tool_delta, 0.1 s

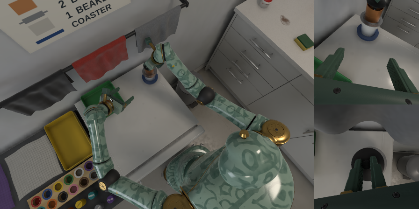R -40 781 483, -35 89 30, 64 0 77, 14. L -162 786 307, 45 57 69, 84 -1 -54, 80. Base. Camera 1795, 0 95 31, 100 0 0

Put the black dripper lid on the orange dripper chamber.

R498499502500501500497 L500500500 B500500500
